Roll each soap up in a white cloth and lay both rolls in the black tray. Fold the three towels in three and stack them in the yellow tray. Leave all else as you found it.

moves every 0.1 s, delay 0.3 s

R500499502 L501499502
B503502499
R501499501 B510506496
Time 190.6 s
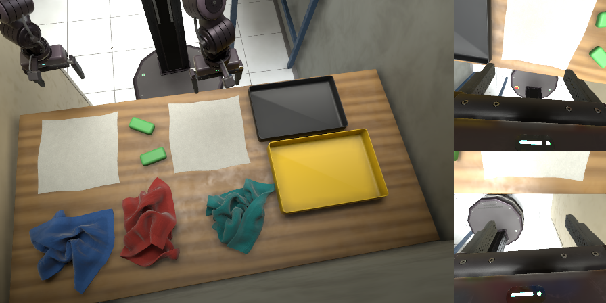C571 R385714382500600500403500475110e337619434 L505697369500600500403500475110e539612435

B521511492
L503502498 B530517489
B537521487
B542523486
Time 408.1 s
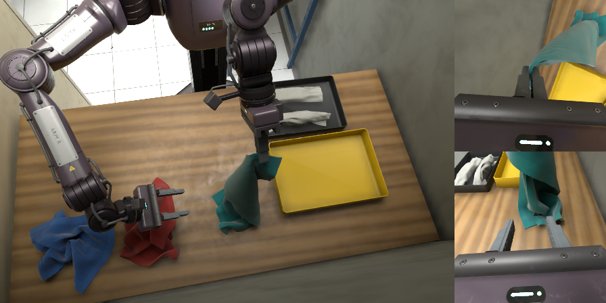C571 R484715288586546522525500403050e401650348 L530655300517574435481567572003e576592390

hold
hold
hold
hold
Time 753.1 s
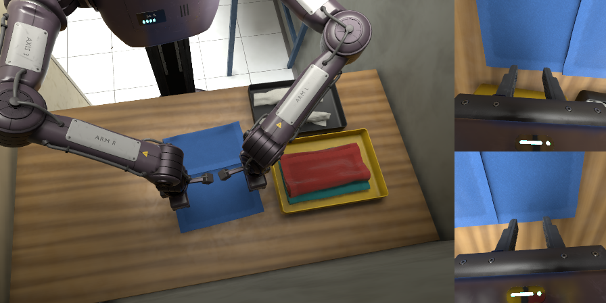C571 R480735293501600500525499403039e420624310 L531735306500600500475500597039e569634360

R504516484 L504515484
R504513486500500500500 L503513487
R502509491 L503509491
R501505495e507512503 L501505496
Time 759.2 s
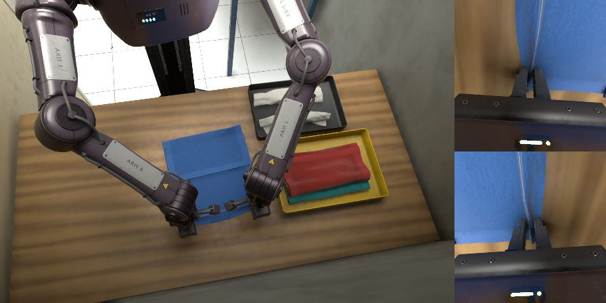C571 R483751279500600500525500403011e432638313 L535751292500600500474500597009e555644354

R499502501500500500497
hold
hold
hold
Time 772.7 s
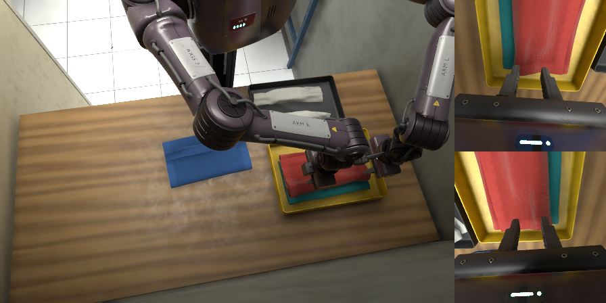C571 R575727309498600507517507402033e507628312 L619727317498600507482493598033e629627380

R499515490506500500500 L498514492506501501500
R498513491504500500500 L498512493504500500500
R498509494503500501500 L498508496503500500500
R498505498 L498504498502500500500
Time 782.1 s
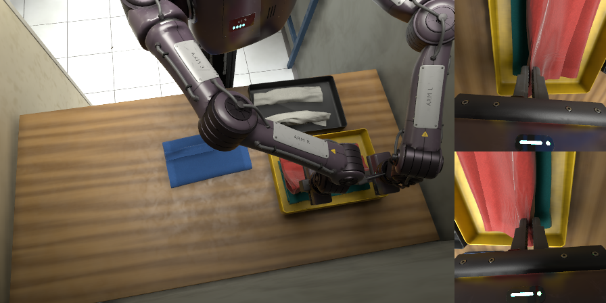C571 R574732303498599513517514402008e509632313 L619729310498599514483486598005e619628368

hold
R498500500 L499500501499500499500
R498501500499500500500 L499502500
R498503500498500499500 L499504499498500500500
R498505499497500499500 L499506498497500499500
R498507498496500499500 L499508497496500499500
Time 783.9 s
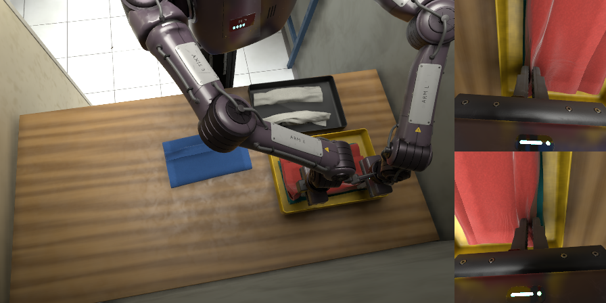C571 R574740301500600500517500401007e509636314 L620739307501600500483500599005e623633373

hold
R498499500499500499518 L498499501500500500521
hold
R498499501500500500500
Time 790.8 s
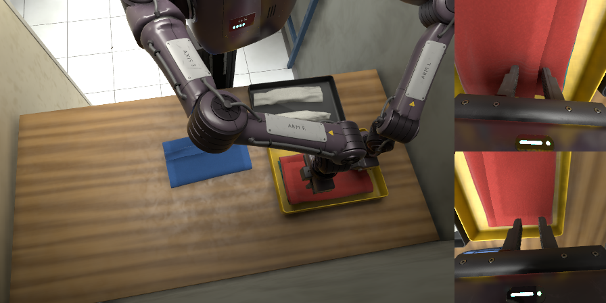C571 R573724306500600500518500402025e504627310 L616745328500600499483501598036e634634387

hold
hold
L499500501
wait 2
L499500501501500500497
L499500501501500500496
L499500500500500500508
hold
L499499501500500499497
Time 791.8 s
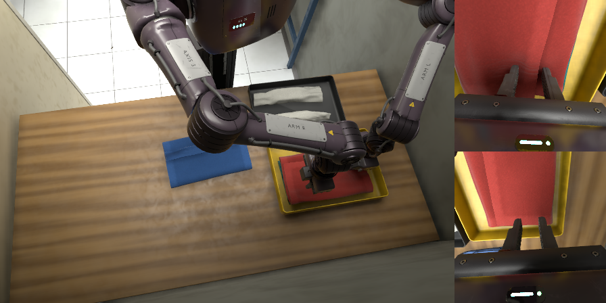C571 R573724306500600500518500402025e504627310 L616745328500600500483500598036e634634387

hold
hold
hold
hold
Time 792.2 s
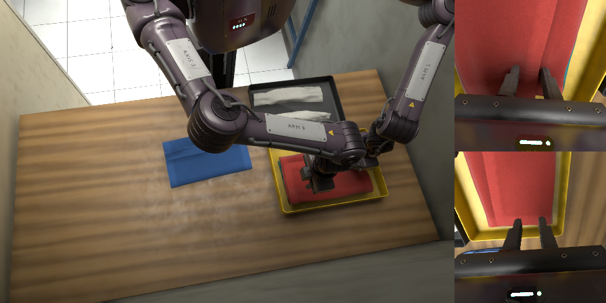C571 R573724306500600500518500402025e504627310 L616745328501600500483500598034e634634387

L498500501500500500497
hold
L499500501500500500497
hold
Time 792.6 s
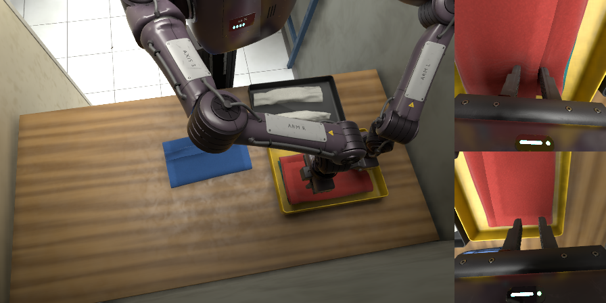C571 R573724306500600500518500402025e504627310 L616745328501600500483500598028e634634387

L499499501500500500497
hold
L499500501500500500497
hold
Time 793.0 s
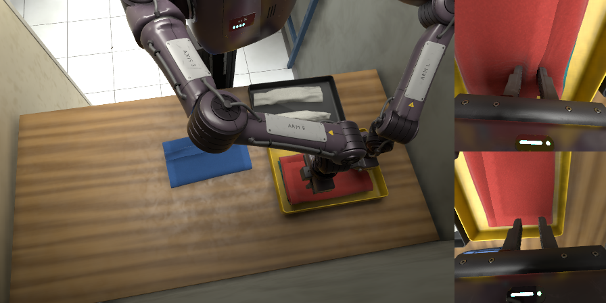C571 R573724306500600500518500402025e504627310 L616745328501600500483500599022e634634387

L499500501501500500497
hold
L498499501500500500497
hold
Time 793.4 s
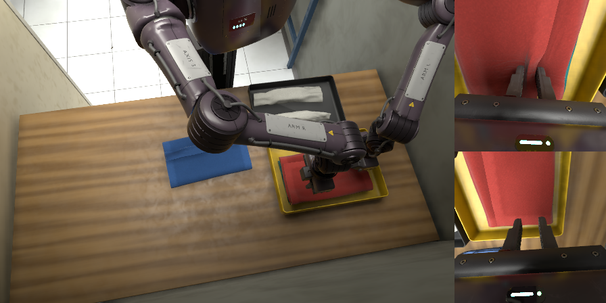C571 R573724306500600500518500402025e504627310 L616745328500600500483500598017e634634387

L499500501500500500497
hold
L499500501500500500497
hold
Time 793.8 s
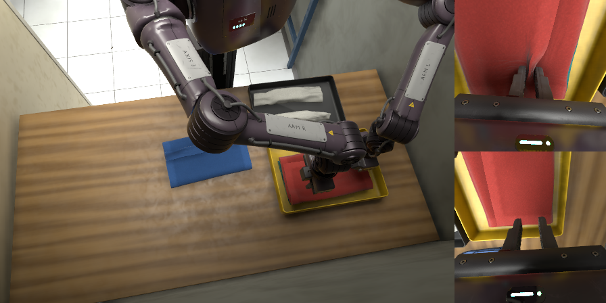C571 R573724306500600500518500402025e504627310 L616745328500600500483500598012e634634387

L499499501
hold
L499499500
L499500499
L499500498
L499499497
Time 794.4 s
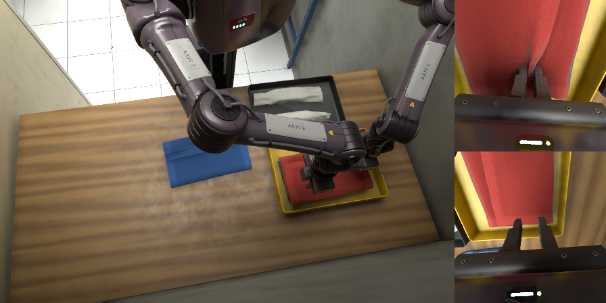C571 R573724306500600500518500402025e504627310 L616745328500600500483500599010e634634387

R499499500 L499499497
L499500497
L499500497
L499499498
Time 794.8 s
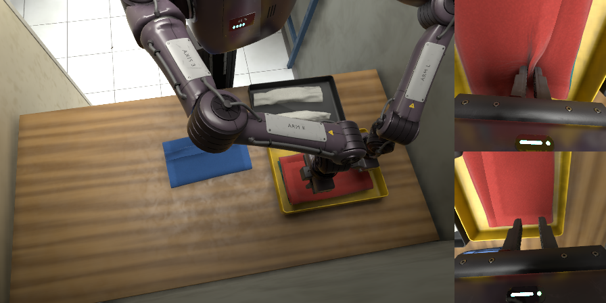C571 R573724306500600500518500402025e504627310 L616745327500600500483500598010e633634386

L499499498
L500499498
hold
L499500500
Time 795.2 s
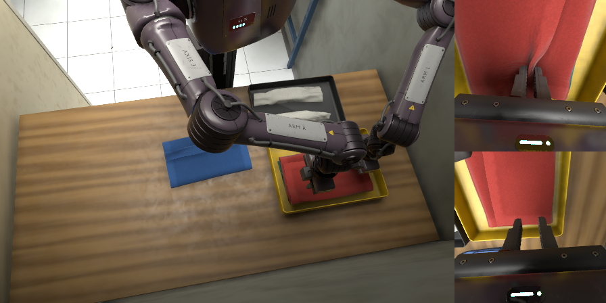C571 R573724306500600500518500402025e504627310 L617745326500600500483500598010e633634385

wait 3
L499499501
L499498501
L499496501
L498495502
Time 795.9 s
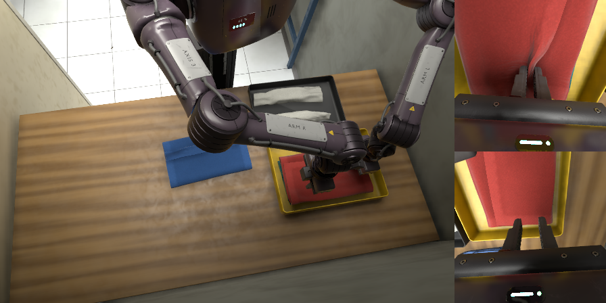C571 R573724306500600500518500402025e504627310 L617745325500600500483500599010e633634385

L498495504
L498495505
L498496506
L497497507
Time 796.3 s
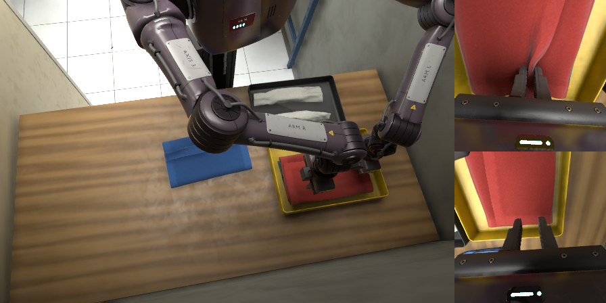C571 R573724306500600500518500402025e504627310 L616744326500600500483500598010e633633386

L498497507
L498498506
L498499505
hold
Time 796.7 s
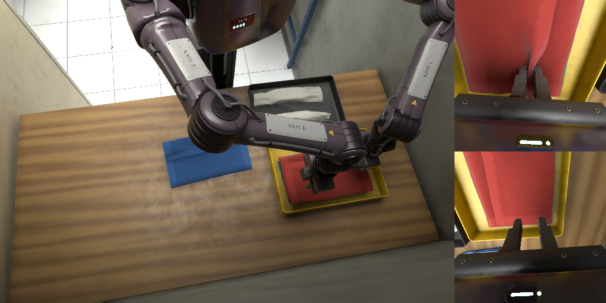C571 R573724306500600500518500402025e504627310 L616743328500600500483500598010e635633388

L499499502
hold
hold
hold
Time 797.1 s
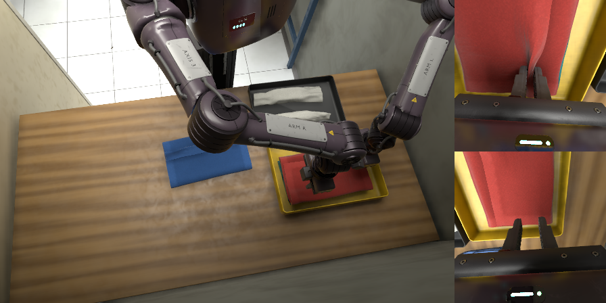C571 R573724306500600500518500402025e504627310 L616743329500600500483500598010e635633389

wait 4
L498499501
L498499502
L498499504
L498498504
L498498503
L498499502
hold
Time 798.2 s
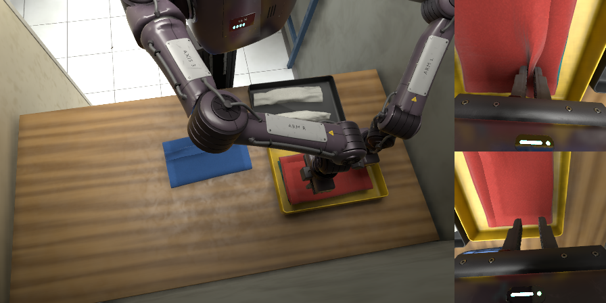C571 R573724306500600500518500402025e504627310 L616742330500600500483500598010e636632390

hold
L499499501
hold
L499499501500499500514
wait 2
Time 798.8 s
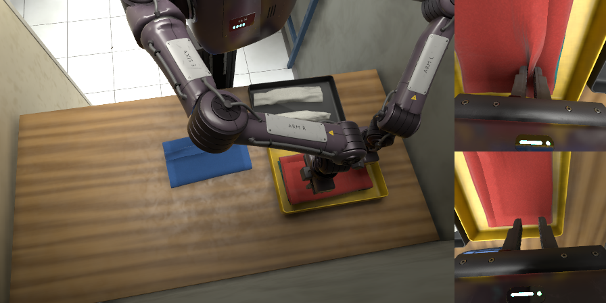C571 R573724306500600500518500402025e504627310 L615742331500600500483500598010e636632390

hold
hold
hold
hold
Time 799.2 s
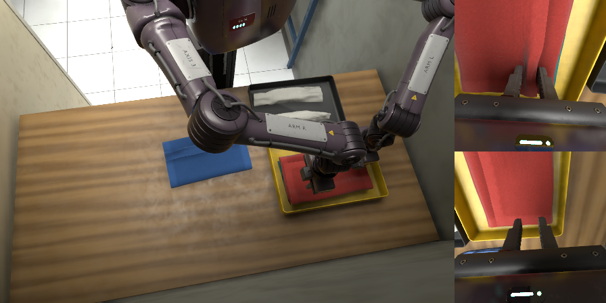C571 R573724306500600500518500402025e504627310 L615742331500600500482500598024e636633390

hold
L499496501
L498493502500501499500
L497488502
L497484502
L496480502
L495478501
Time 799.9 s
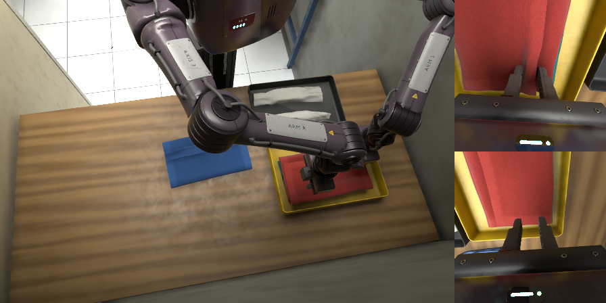C571 R573724306500600500518500402025e504627310 L615740331501600500483500599024e636631391

L494480500
Re502501501 L494483499e498491495
L495488499
L496492499
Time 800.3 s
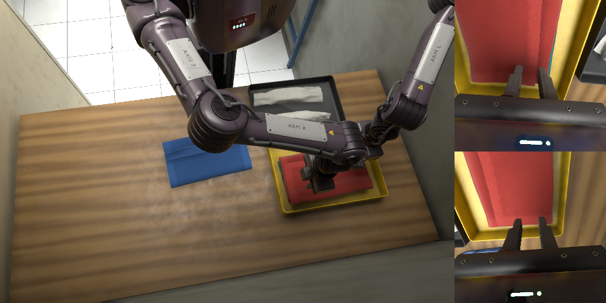C571 R573724306500600500518500402025e504627310 L614731332501600500483500598024e637627393

hold
hold
L499499501
hold
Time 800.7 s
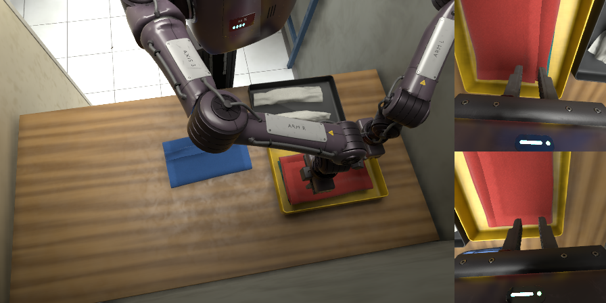C571 R573724306500600500518500402025e504627310 L612728331501600500483500598024e637625393

R497499501500500500525 L498499501500500500526
R493499502 L494499500
R487500502 L489499500
R477500503 L479499500
R467500504500499500500e475495488 L470499499500499500500
R459501505 L463499499
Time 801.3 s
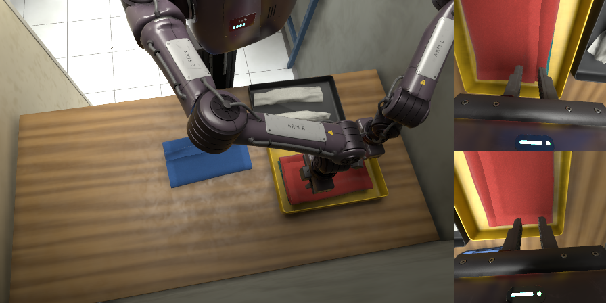C571 R572724306500600500518500402028e502626309 L611728331500600500483500598026e637625392

R454501506501499500500 L459499499500499500500
R453502507501499500500 L457500499500499500500
R454501506500499500500 L458499499500499500500
R453501506500499500500e461495495 L458499500501499500500
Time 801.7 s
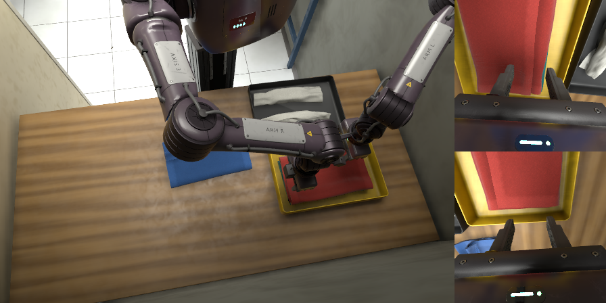C571 R557724308500600500519500402050e487625303 L598728331500600500482500598050e633627385

R453501507500499500500 L458499499500498500500e480503474
R453501507 L458500500
R454501506500499501500 L458499499500499500500
R454502506500498501500 L458499499
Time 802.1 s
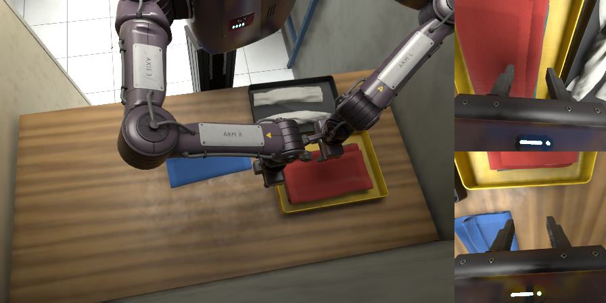C571 R539725311501600500520500402050e473623301 L581727330500600501480500598050e628629378

R455502506 L459500499500499501500
R457504506500499500500e459498510 L461503500
R461506506 L464505500500499500500e472501480
R465509505 L467508501e471498481
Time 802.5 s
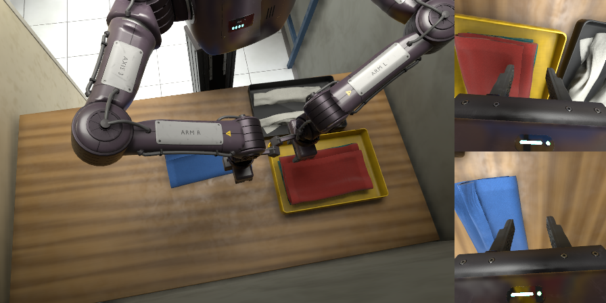C571 R516726314500600500522500403050e448623303 L560727330500600501478499598050e616632366

R468513504500499501500 L470511501e474503485
R470514504e470514515 L471512501e476510488
R471514504e469516518 L471513501500499501500e475511489
R471515504e471512518 L471513501
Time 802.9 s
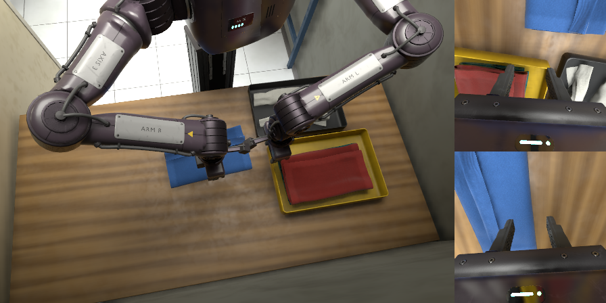C571 R499730316500600500523500403050e433624309 L544731330500600501477499597050e603632358

R472514503500499500500e473509519 L471513501499499500500
R474513503e477508519 L475512501
R478511503e482505516 L479510502
R485507502e489499509 L486507501
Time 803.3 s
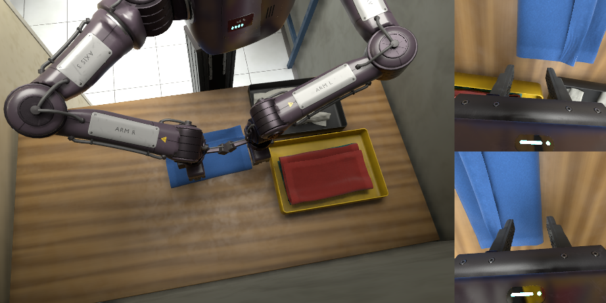C571 R485737318500600500524500403050e420630318 L531737330500600501476499597050e592637354

R491504502e494500506 L492504501
L496501501
hold
hold
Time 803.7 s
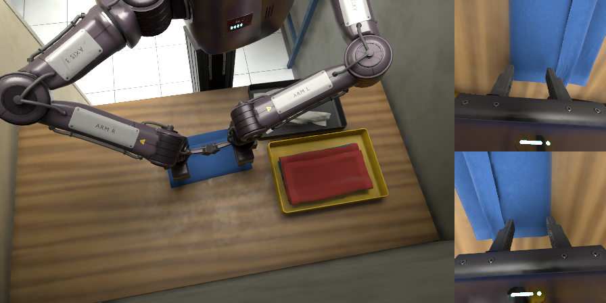C571 R477741318500600500525500403050e414631324 L522741330500600501475499597050e585640353

R500499501
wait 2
R502499501 L502500501
hold
L502499502
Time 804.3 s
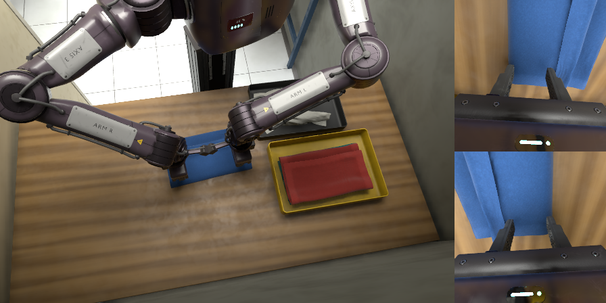C571 R476741318500600500525500403050e414631324 L522741330500600500475500597050e584641353

R501500502 L501499502
hold
hold
R500500501 L500501502
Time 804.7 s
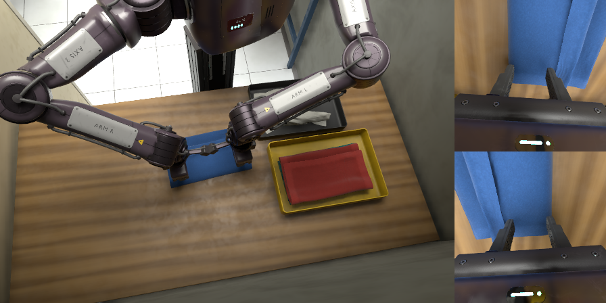C571 R477741318500600500525500403050e414631324 L522741330500600500475500597050e585641353

R500502502 L500503502
R500506503 L499506502
R499508504 L499508503
R499509504 L499510503
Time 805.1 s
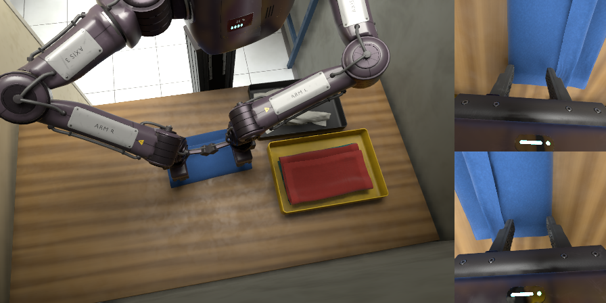C571 R477742319500600500525500403050e415631323 L522742330500600500475500597050e585641353

R500510504499500500500e501508500 L499511503
R500509503e500507500 L499509502
R500507502 L499507502
R501504501 L500505502
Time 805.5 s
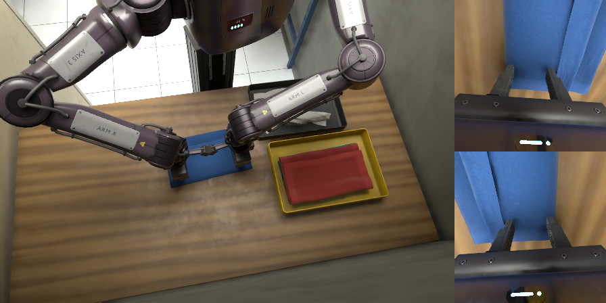C571 R476746320500600500525500403050e415632323 L521746331500600500475500597050e584643353

R500502502
L501500501
R500500501 L501500501
hold
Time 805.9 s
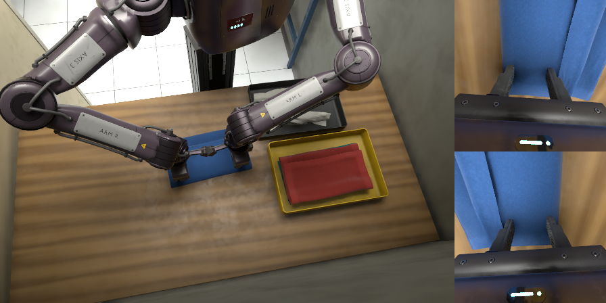C571 R476749320500600500525500403050e416635322 L521749331500600500475500597050e583645353

hold
hold
L501500501
R501501501 L501501501
hold
L501501502
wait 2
